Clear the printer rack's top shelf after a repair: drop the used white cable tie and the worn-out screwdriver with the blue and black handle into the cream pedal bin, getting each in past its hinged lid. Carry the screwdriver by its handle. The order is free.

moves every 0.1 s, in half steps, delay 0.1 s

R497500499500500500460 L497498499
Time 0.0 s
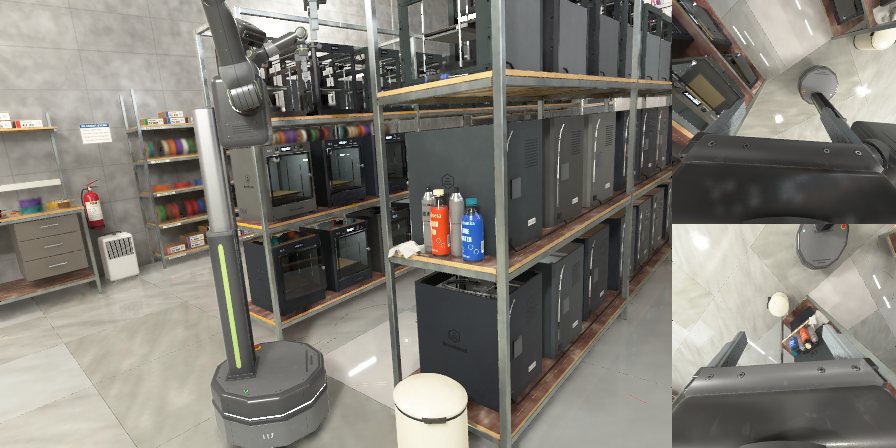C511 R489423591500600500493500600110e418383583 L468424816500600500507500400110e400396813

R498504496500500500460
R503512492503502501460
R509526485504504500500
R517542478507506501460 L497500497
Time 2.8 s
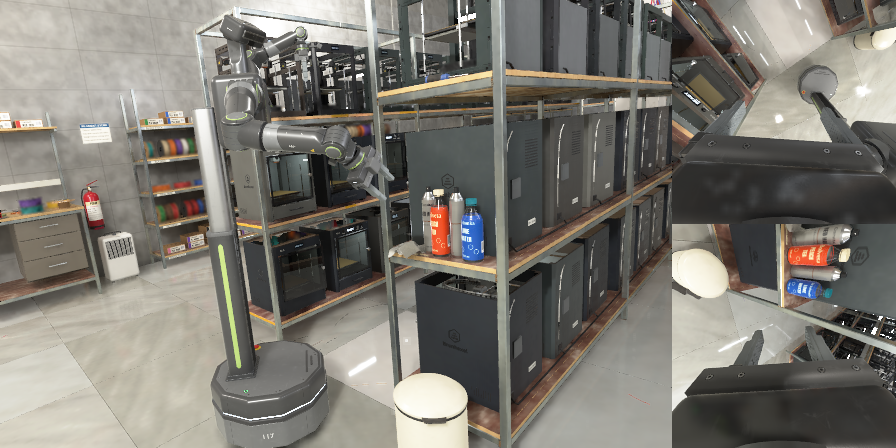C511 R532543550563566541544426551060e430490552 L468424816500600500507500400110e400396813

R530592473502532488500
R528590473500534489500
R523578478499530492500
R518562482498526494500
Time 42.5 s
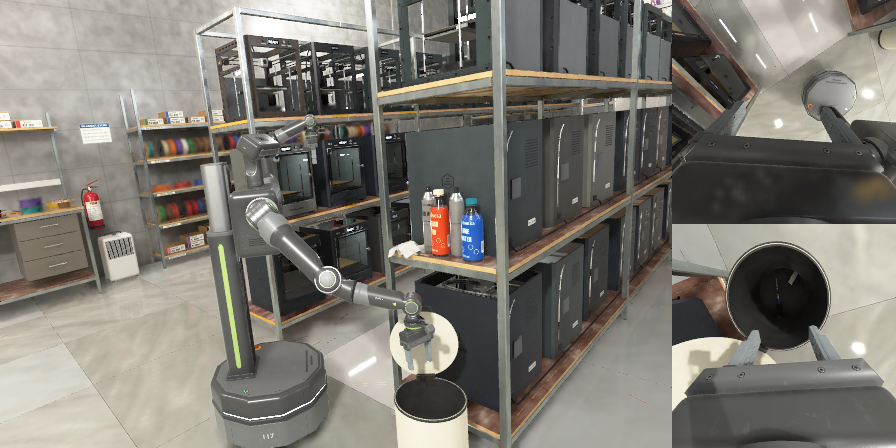C511 R551696577506600494414502449070e480621598 L468530816500600500507500400110e400504811

R498460501e503458503 L497460499e504458498
R498460501e505456502 L497462499e502458499
R498460501e505456502 L497460499e504458498
R498458501e503458503 L497458499e503456497
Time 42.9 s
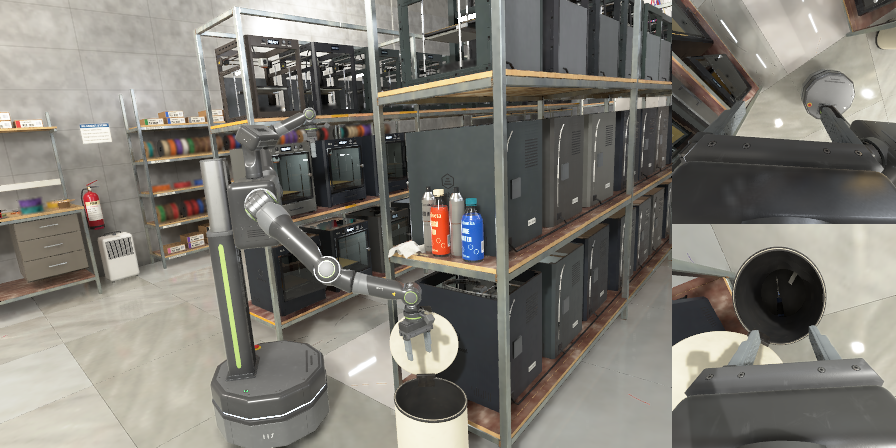C511 R551687577506600494414502449070e480612598 L468522816500600500507500400110e400496812

R498458501e503458503 L497460499e504458498
R497462499e506456504 L497464499e503460501
R497470499e511454506 L497470499e501468508
R498482501e509466507 L497482499e502480506
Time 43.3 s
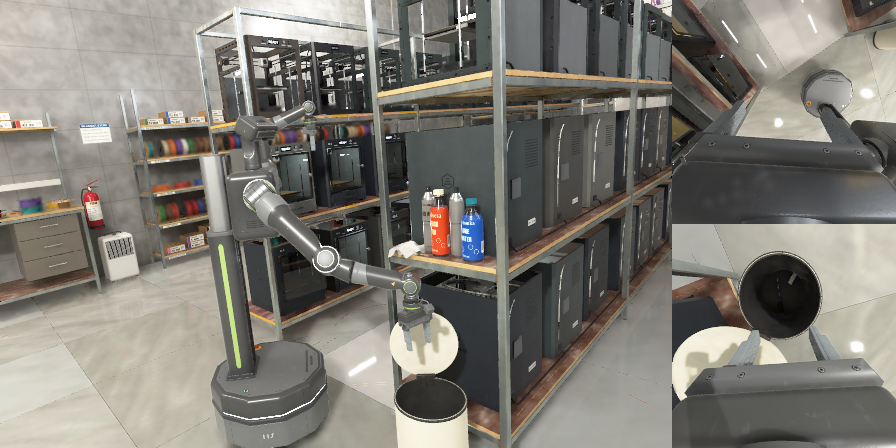C511 R551679577506600494414502449070e480603598 L468513816500600500507500400110e400487812

R498492501
hold
hold
L496498500
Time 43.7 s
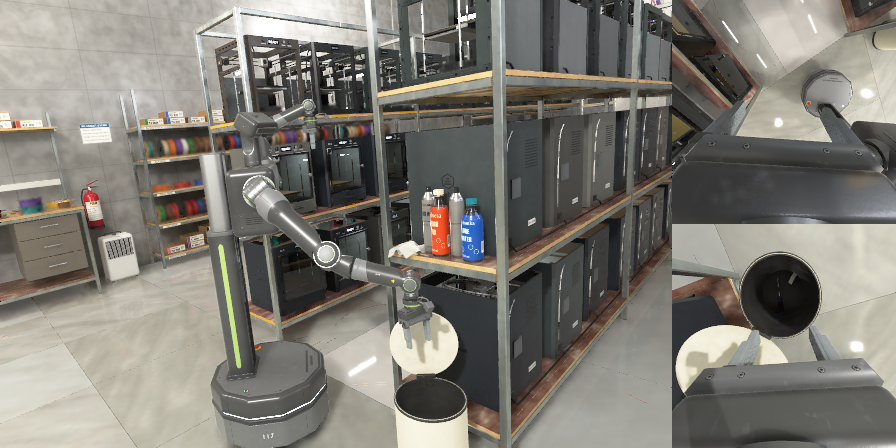C511 R551678577506600494414502449070e481599599 L468512816500600500507500400110e400485813

hold
R499494503500500500460
R502484506497498499460
R506470509495496498460
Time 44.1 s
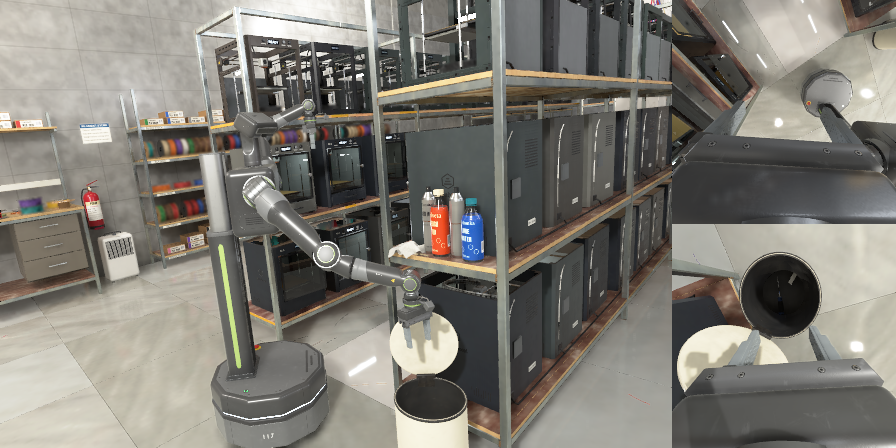C511 R552677577506600494414502449070e481600599 L468512816500600500507500400110e400485813

R510454513490496497500
R515436520488494496461
R519418527484492493500
R518406529482492492500
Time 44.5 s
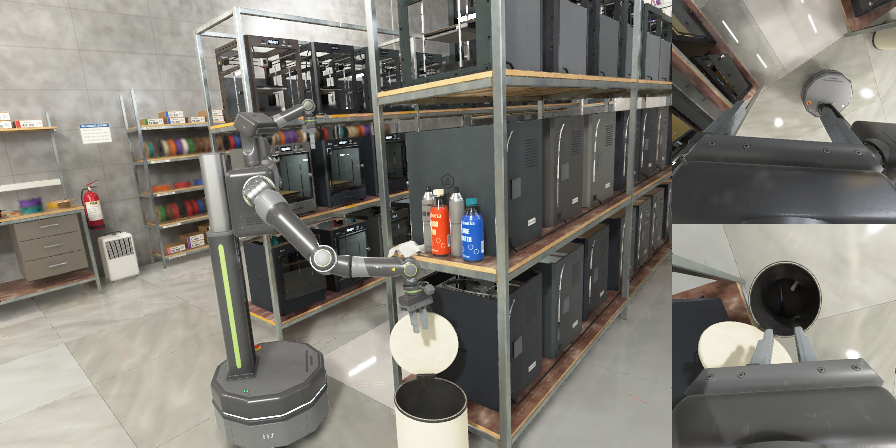C511 R555665581510599486416500445030e478603598 L468512816500600500507500400110e400485813

R515398531480492489500
R513394531481490484500
R508394531482490483500
R507394534485490480500
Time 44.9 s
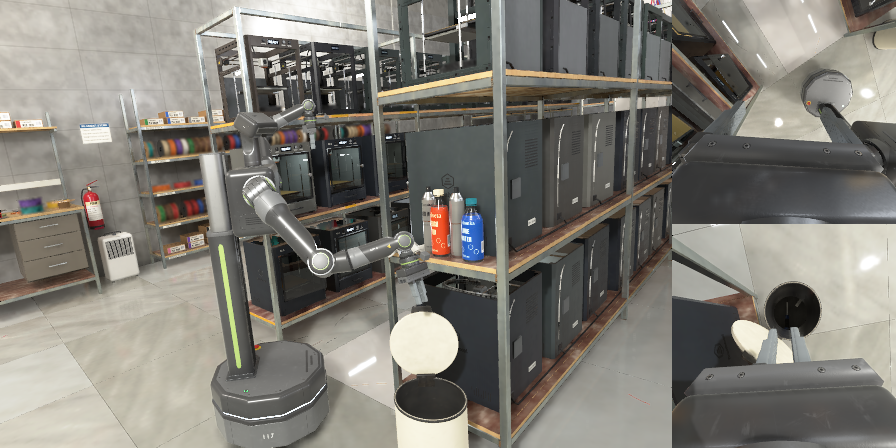C511 R558642588521594473420500440019e475605600 L468512816500600500507500400110e400485813

R506396536486488477500
R502396538486488477500
R499394539488488477500
R497394540489486474500
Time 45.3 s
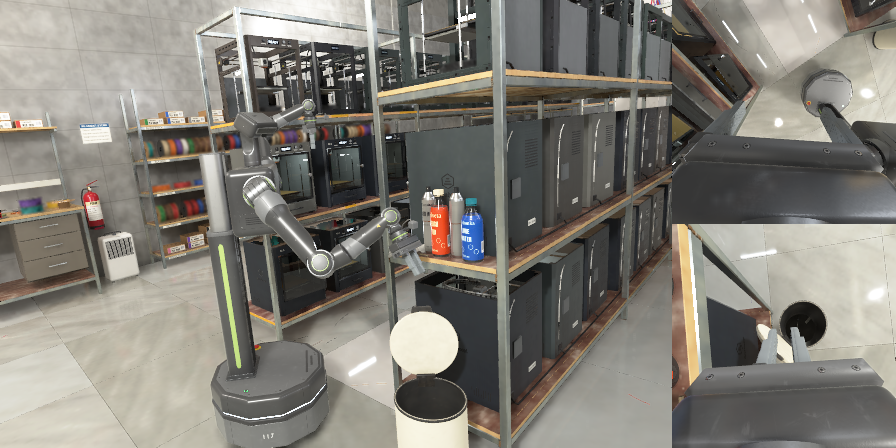C511 R559619596539585465426507433019e474607602 L468512816500600500507500400110e400485813

R493396542489486474500
R491396542491486473500
R490396545493484473500
R488398544493484473500
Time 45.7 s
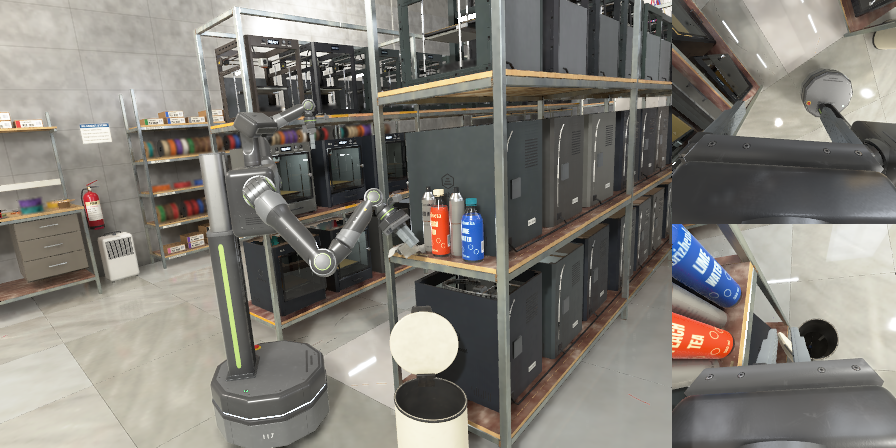C511 R558596606560572465437516424019e476607605 L468512817500600500507500400110e400485813

R486398545493484473500
R482398546493486473500
R482396546494486470500
R479396545494486470500
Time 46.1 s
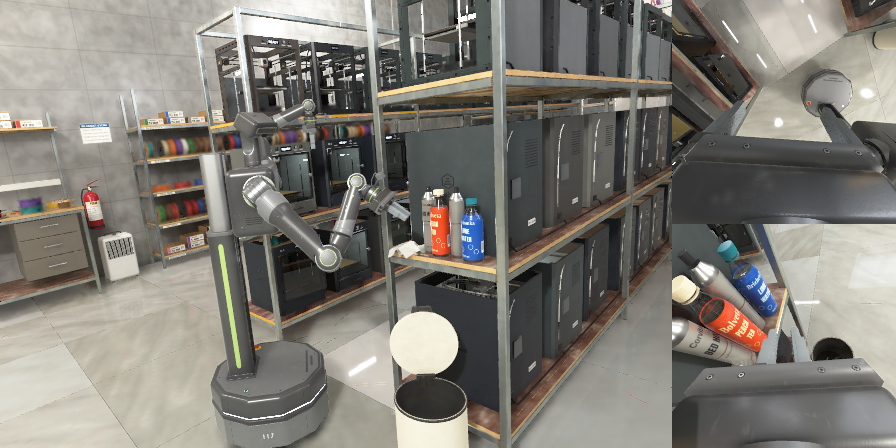C511 R554573616577556470450524416019e481605610 L468512816500600500507500400110e400485813

R477396544494486470500
R475396545496486469500
R472396544497486471500
R471398544497486471500
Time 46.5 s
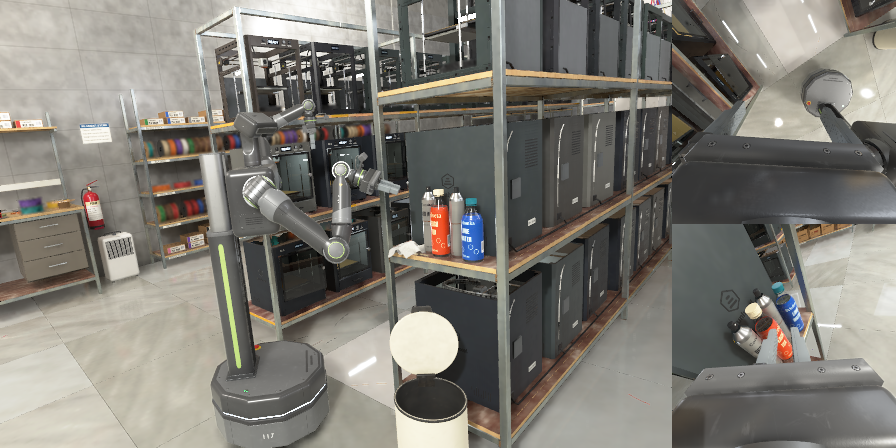C511 R549550627591535477466530411019e488600617 L468512817500600500507500400110e400485813

R470398543496486469500
R468396543497488471500
R468396543497488471500
R466398544499488472500
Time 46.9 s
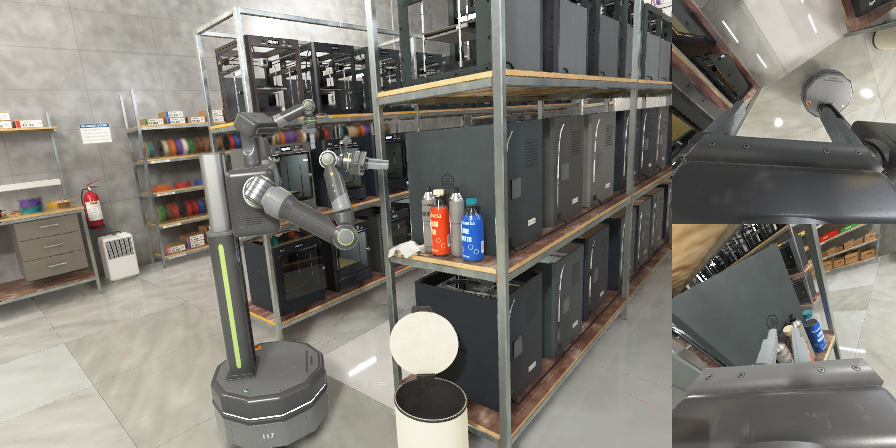C511 R543527637598513486483533407019e497591627 L468512817500600500507500400110e400485813

R465398542500490474500
R465398542498490475500
R464398545499490477500
R465400547500492478500
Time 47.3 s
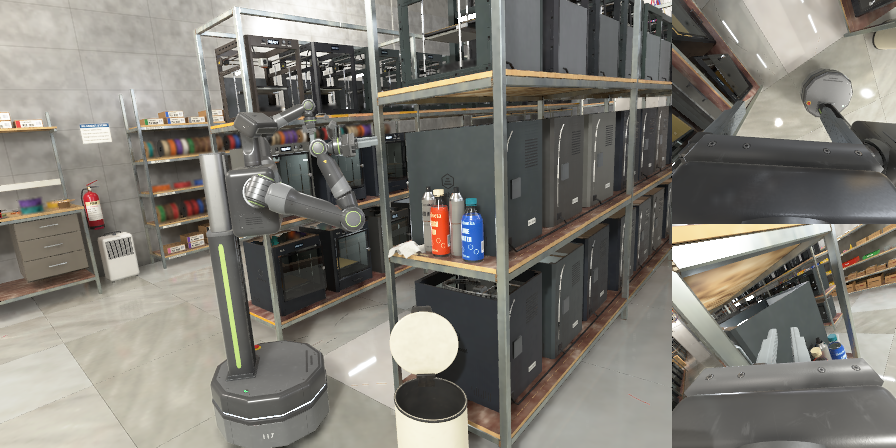C511 R535504648600493495497534406019e504577639 L468512817500600500507500400110e400485813

R468402548501492480500
R468402550500492483500
R470404549499494487500
R472406553500494489500
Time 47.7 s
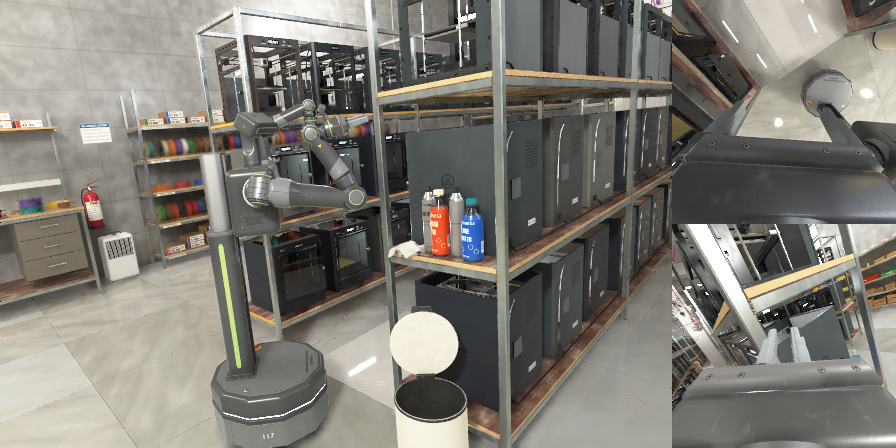C511 R529482659598480501507534406019e508559653 L468512817500600500507500400110e400485813

R475408555499496492500
R478410558497498497500
R484412561496500502500
R491418562495504504500
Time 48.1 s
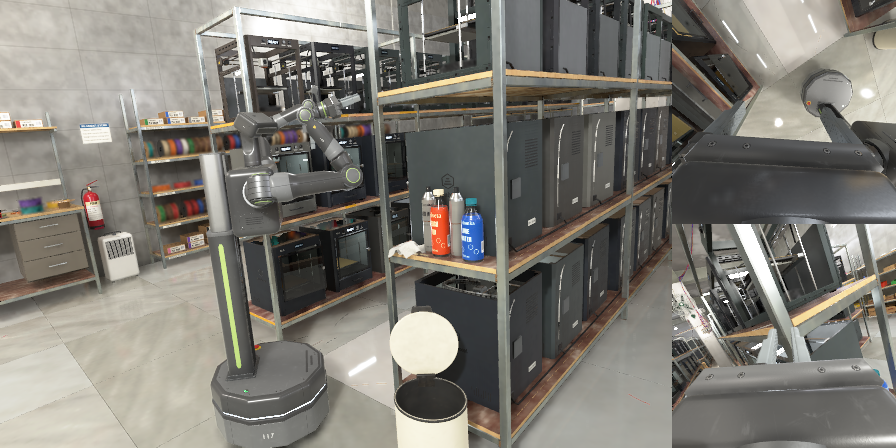C511 R524462673597477503511532406019e506540666 L468512817500600500507500400110e400484813

R500426563495508509500
R509434559495512513500
R519444553492518518500
R530458542493522520500
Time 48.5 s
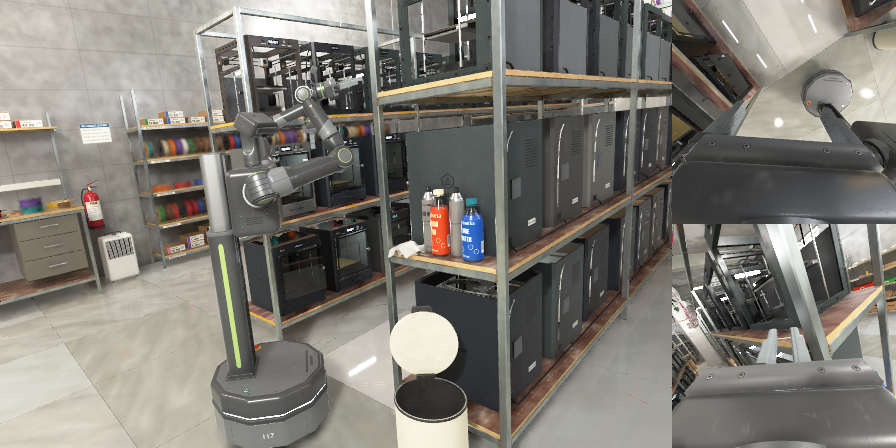C511 R526446687599485496500528404019e500522676 L468512817500600500507500400110e400484813

R538474530493524520500
R545490516492526523500
R548502502494528522500
R550510490494528522500
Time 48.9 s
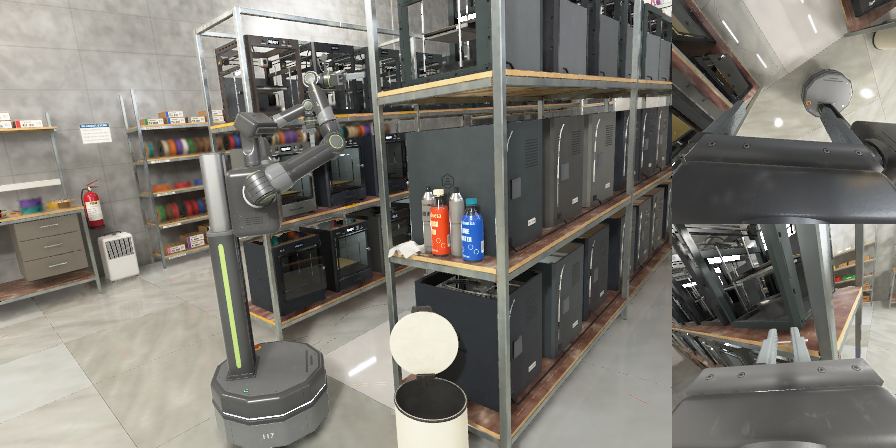C511 R535441693597502477477520405019e493508680 L468512817500600500507500400110e400484813

R553518481494528522500
R551524471495528519500
R548530465495528519500
R543532463495528519500
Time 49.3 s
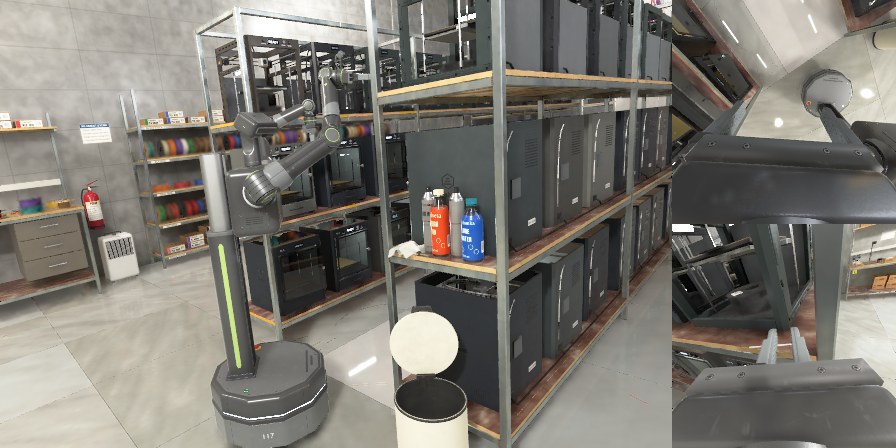C511 R547446689588515455454510412019e490502680 L468512817500600500507500400110e400484813

R536530466495524515500
R525524472496518512500
R517516478497512510500
R507508484500506504500
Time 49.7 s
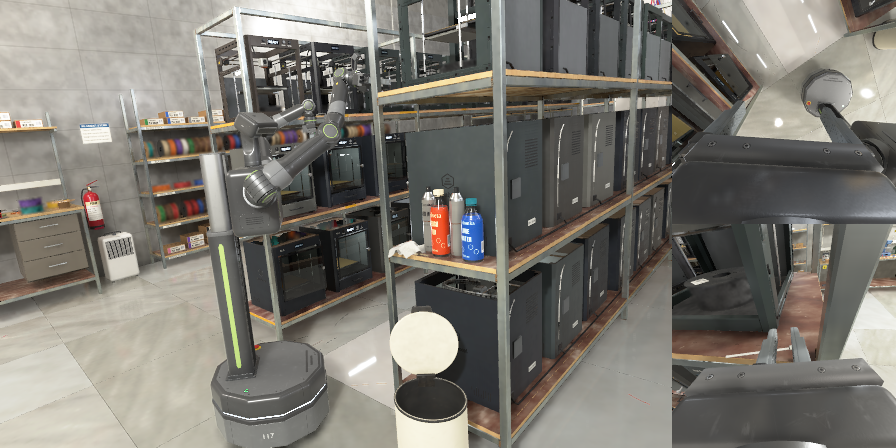C511 R555452683577523440439501421019e489498678 L468512817500600500507500400110e400484813

R501504491
R498502494500500500500
hold
hold
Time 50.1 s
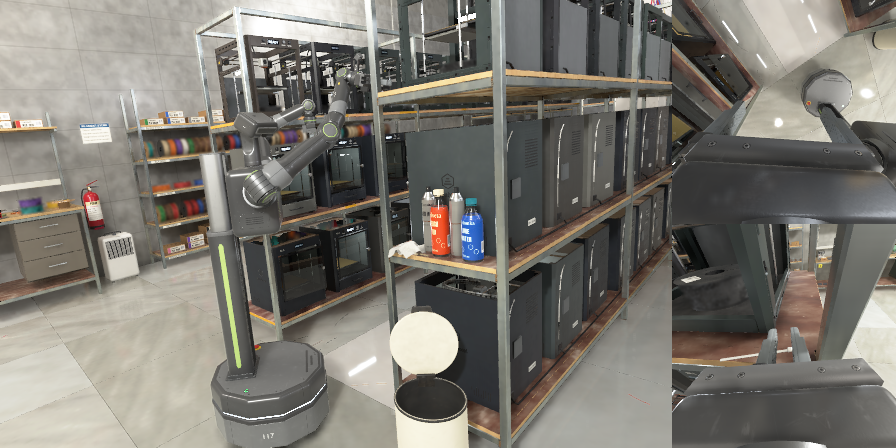C511 R556453682575524439437500422019e489497678 L468512817500600500507500400110e399484813

hold
hold
R496500495
R495500493
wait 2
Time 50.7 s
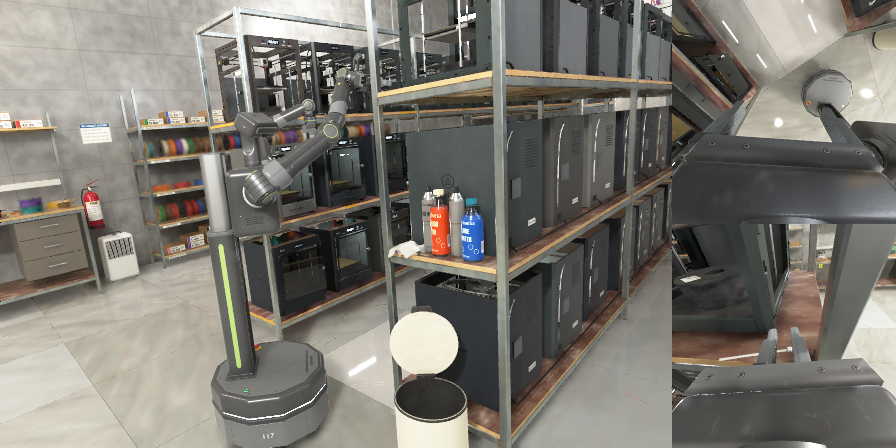C511 R556453682576524439437500422019e489498678 L468512817500600500507500400110e400484813

hold
R498504494504500505500
R496510491508502510500
R497518486513502516500
R498524486517502521500
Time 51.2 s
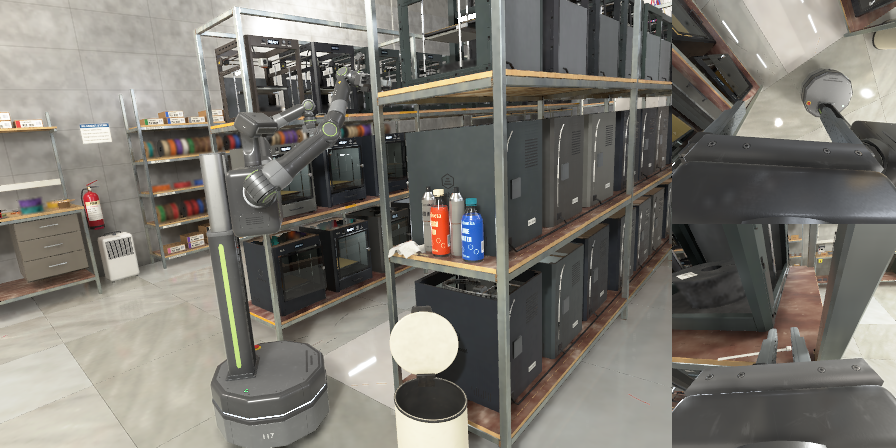C511 R556454681574529439437500423019e488496677 L468512817500600500507500400110e400484813

R498522486516502517500
R496516491512500513500
R495510493507500508500
hold
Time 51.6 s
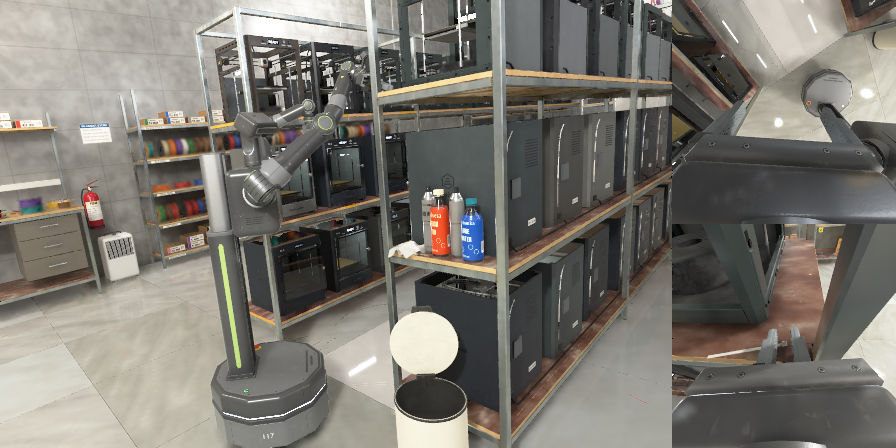C511 R556459679569545443436500423019e485489675 L468512816500600500507500400110e399484813

hold
hold
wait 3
R498502494
hold
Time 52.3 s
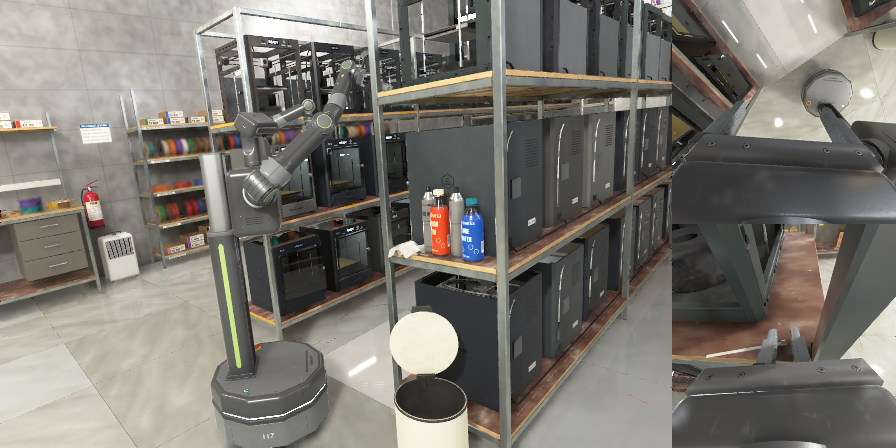C511 R556459679568546443436500423019e485488675 L468512817500600500507500400110e400484813

R496500495
hold
L497498497
R495502498
R495506498
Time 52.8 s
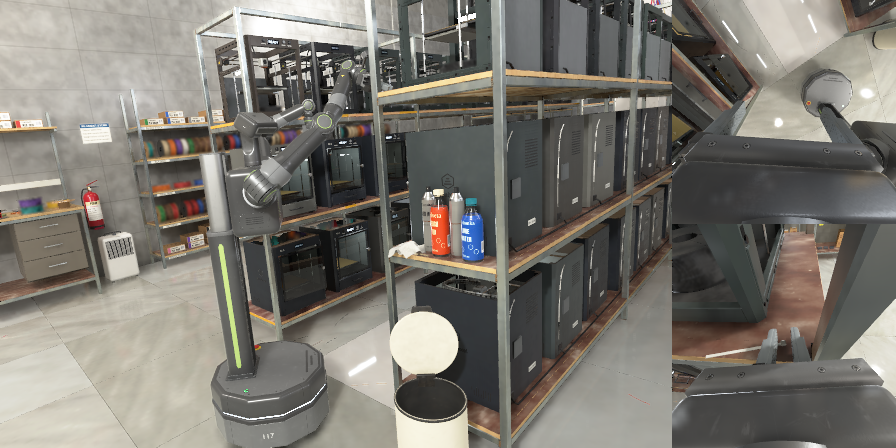C511 R556460679568546443436500423019e485489675 L468512817500600500507500400110e400484813

R497508497
R497508497
R497510497
R497500497
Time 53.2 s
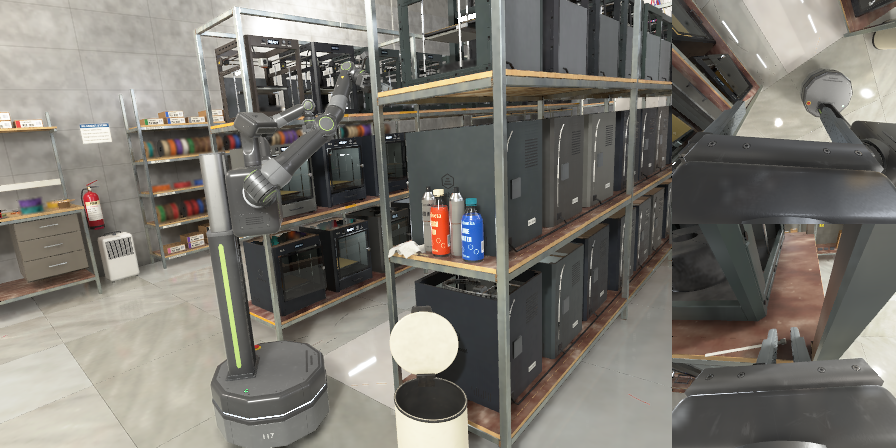C511 R556460679569545443436501423018e486491675 L468512817500600500507500400110e400484813

hold
R496500495
hold
hold
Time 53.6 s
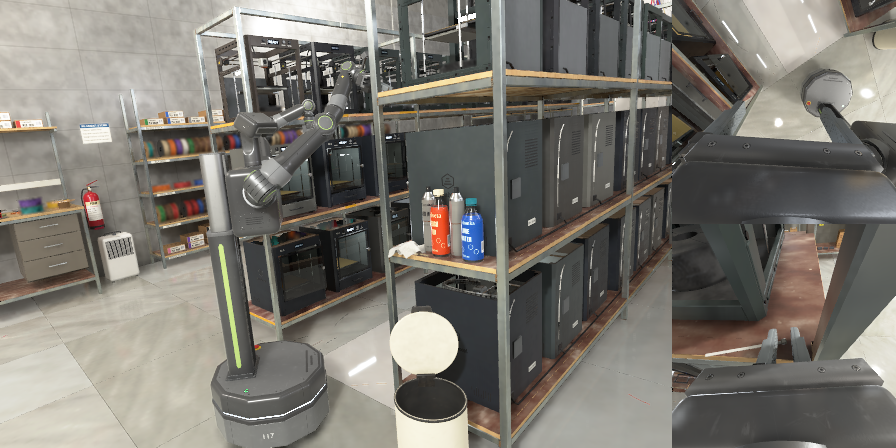C511 R556460679568546443436500423019e485490675 L468512817500600500507500400110e400484813

hold
R496502495500500500500
hold
R496504495
R496506495
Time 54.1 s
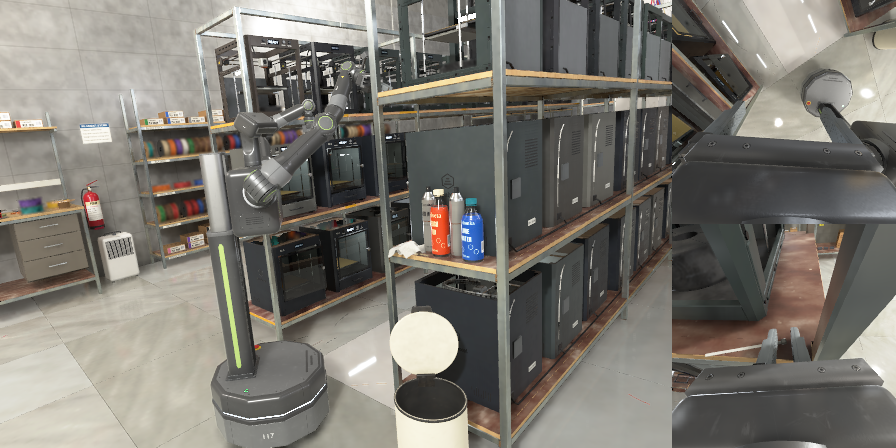C511 R556460679568546443436500423019e486490675 L468512817500600500507500400110e400484813

hold
hold
R496506495501500502494
hold
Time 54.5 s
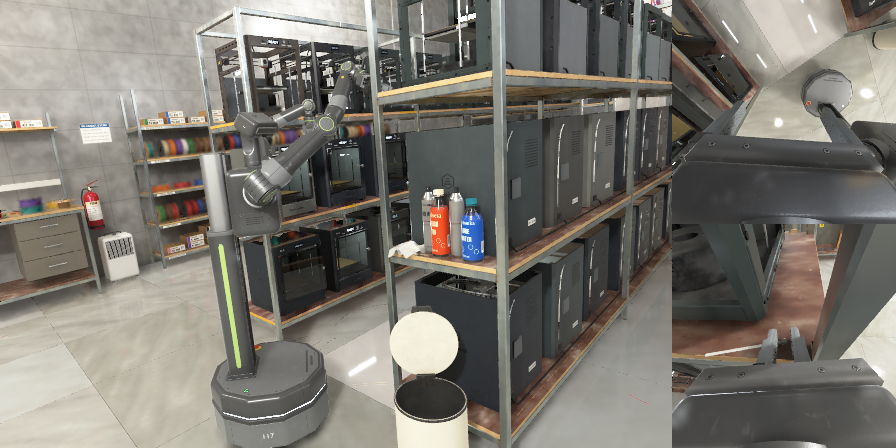C511 R556460679569545443436500423018e486491675 L468512817500600500507500400110e399484813

R496506495501502502494
hold
R499506498501500502496
hold
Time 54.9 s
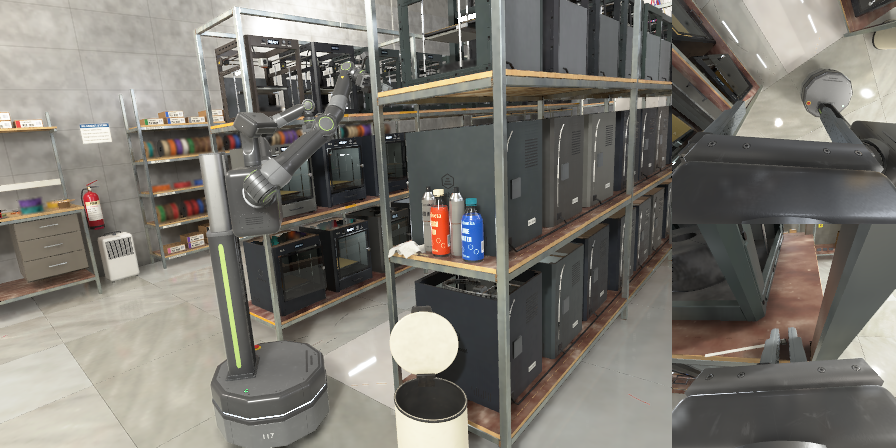C511 R556460679568545443436500424012e486491675 L467512816500600500507500400110e400484813

R499506498501500502497
hold
hold
hold
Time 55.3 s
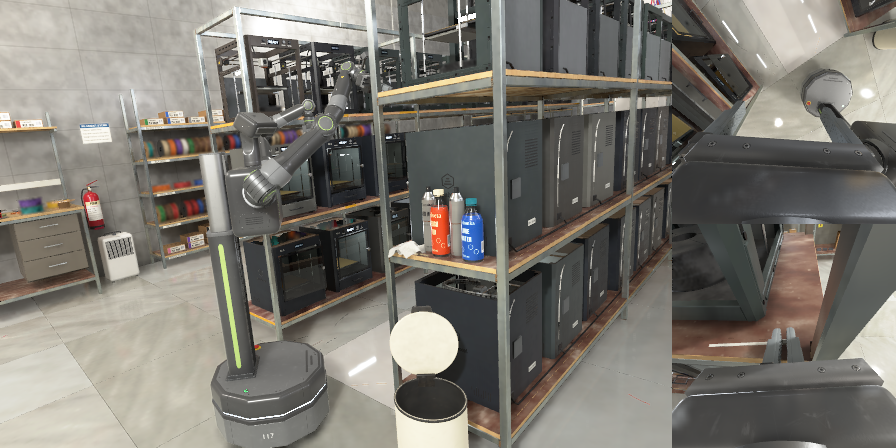C511 R556460679568546443435500424007e486490675 L468512817500600500507500400110e400484813

R500500500497498497500
R499492503493498492500
R498476505487498484500
R496466506485498478500
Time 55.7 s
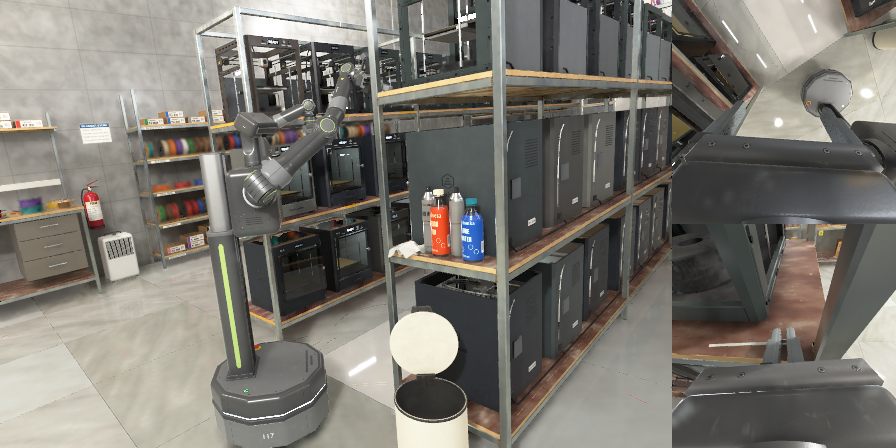C511 R556459680570540441436499423007e487492675 L468512817500600500507500400110e400484813

R496470506486498482500
R496478502488498487500
R497488499494500491500
R497498497
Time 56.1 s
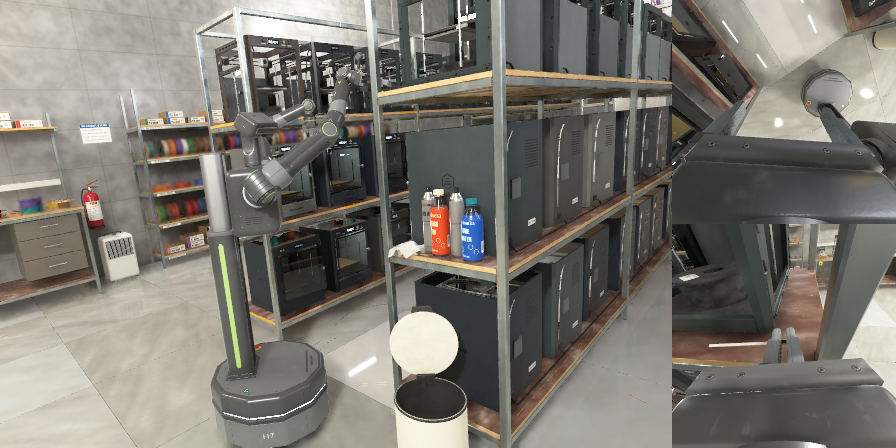C511 R556453681575525439437500422007e488496677 L468512817500600500507500400110e399484813

R497500497500500500500
hold
hold
R496498500500496500500
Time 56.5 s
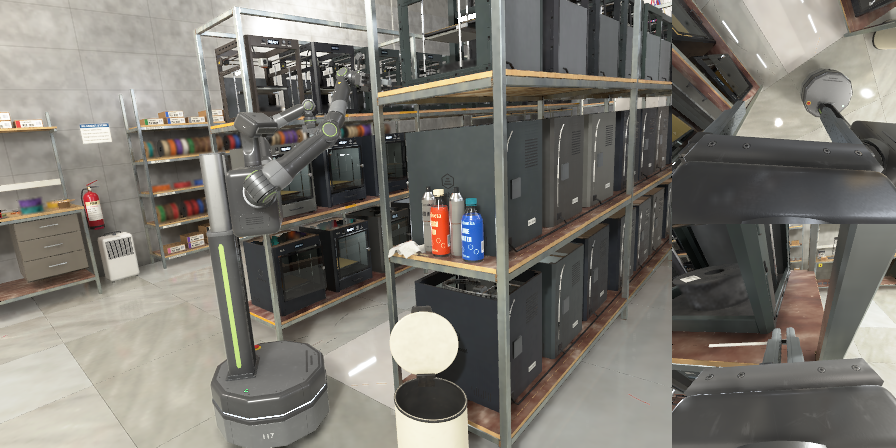C511 R556453682575525439437500422007e488497678 L468512817500600500507500400110e400484813

R497498508500492500500
R499496518500486500500
R496492528501480497500
R487486531502476495500
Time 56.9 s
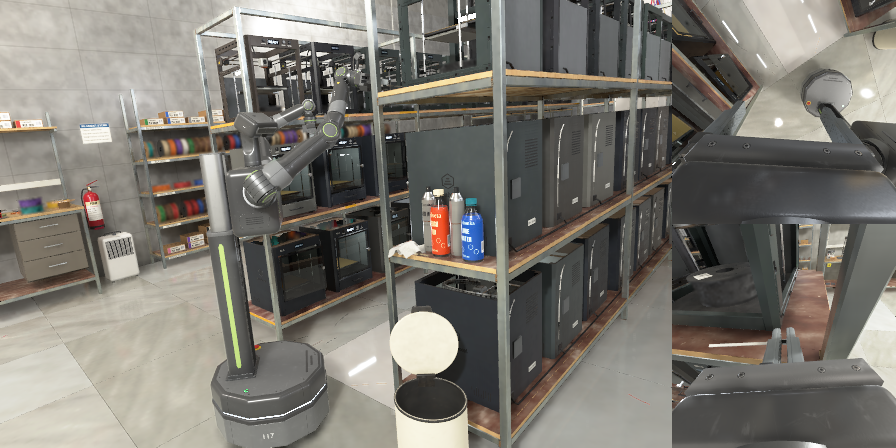C511 R556452685580525445444500417007e489497678 L468512817500600500507500400110e400484813

R475478534501472493500
R461468531503472486500
R446462522507476480500
R432460508509480475500
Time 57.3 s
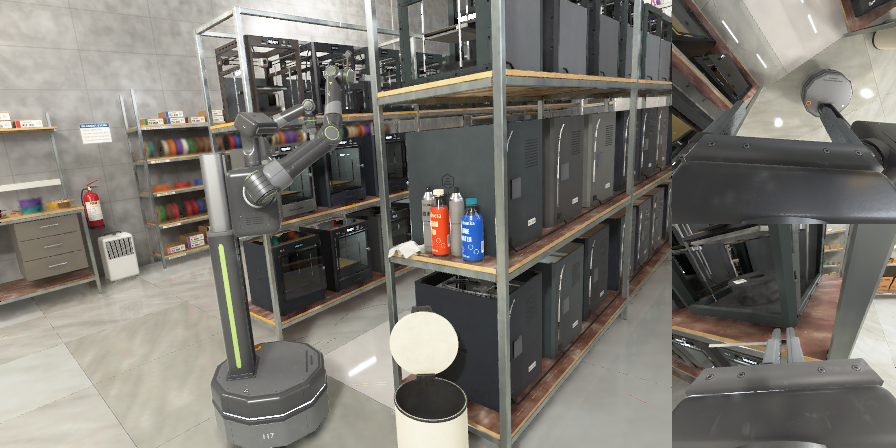C511 R550447693591518464462506408007e490500679 L468512817500600500507500400110e399484813

R420458496512482471500
R419468481514486471500
R420478468516488470500
R428494451516490470500
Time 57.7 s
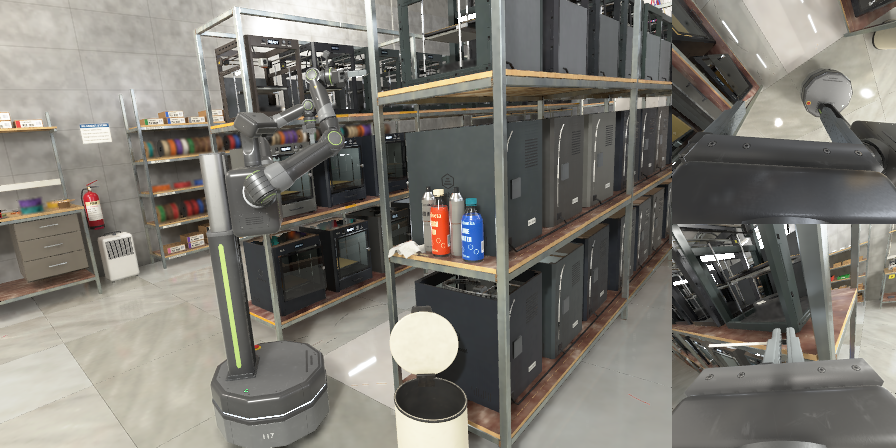C511 R533439692597500477478521405007e492505679 L468512817500600500507500400110e400484813

R435508436518492471500
R448522424519494473500
R459534415519498477500
R474548409518502482500
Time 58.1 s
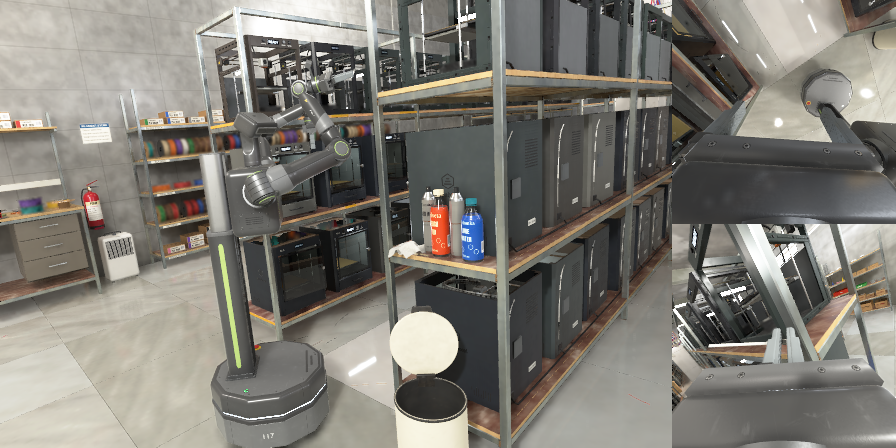C511 R520442678597481483491537408007e498515677 L468512817500600500507500400110e400484812

R484558407517506484500
R495564407514510488500
R502568410511512491500
R509572412510514494500
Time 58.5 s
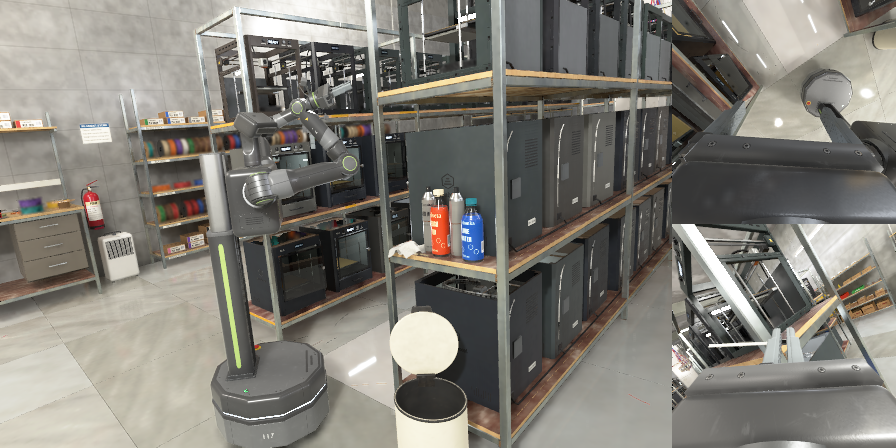C511 R517455659593472476492548413007e504529669 L468512817500600500507500400110e400484813

R513576415510514498500
R514580419507516501500
R516580422503516503500
R519582425502518504500
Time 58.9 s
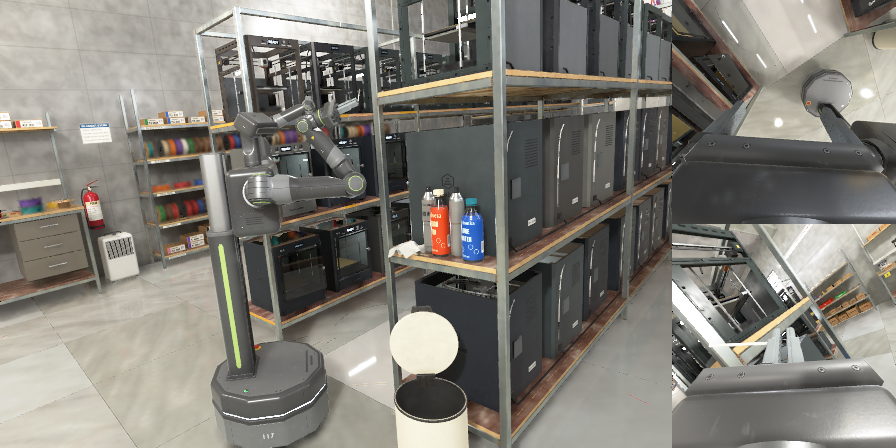C511 R521473641589473465484553417007e509547658 L468512816500600500507500400110e400484813

R520584427500518506500
R521586431497518510500
R523588434496518512500
R525590438495518515500
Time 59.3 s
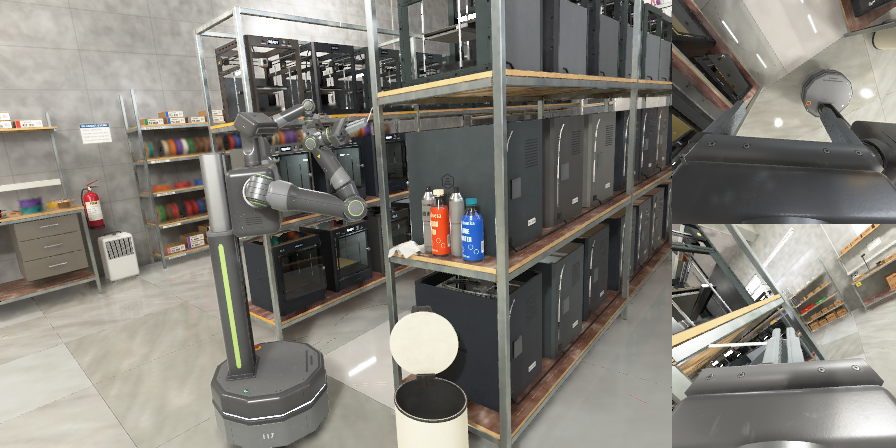C511 R526492625585477453469551420007e508568643 L468512816500600500507500400110e400484813

R525592440494516517500
R526592442492514518500
R528594446490512519500
R529596449489510522500
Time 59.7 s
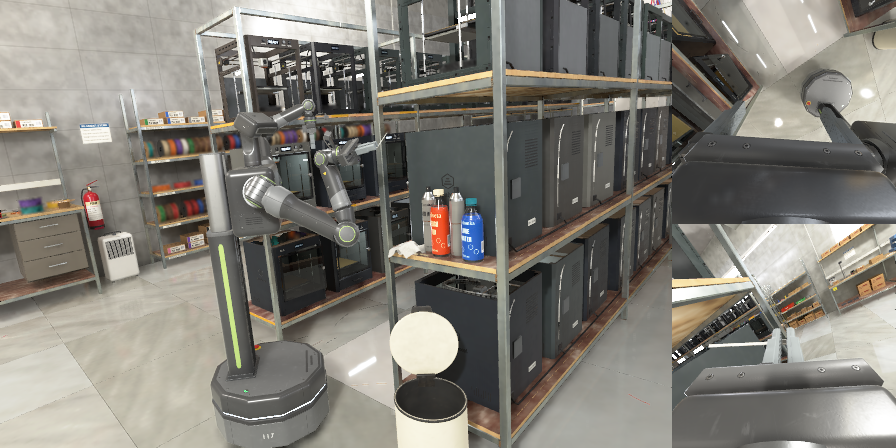C511 R532513613582485444454541421007e498588627 L468512817500600500507500400110e400485813

R530596451490510523500
R529598454491508525500
R528600456493506525500
R526600457493504525500
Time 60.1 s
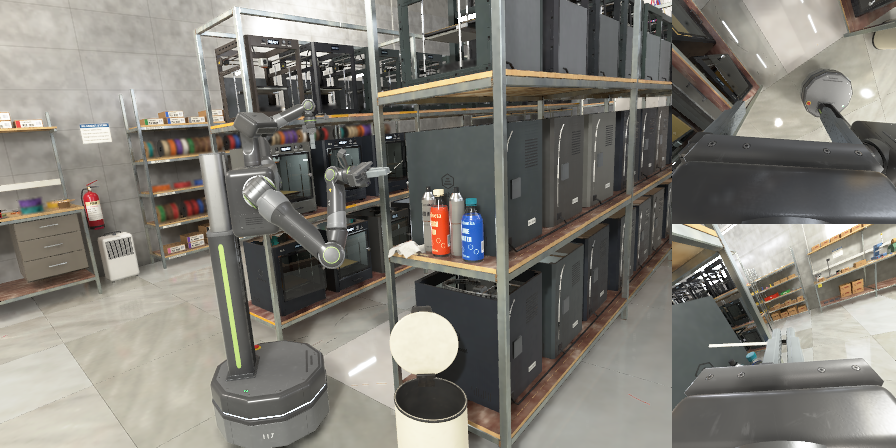C511 R539535602580495440442526422007e484603613 L468512817500600500507500400110e400485813

R525602460493502526500
R523604460495502526500
R521604461495502526500
R517604463496500528500
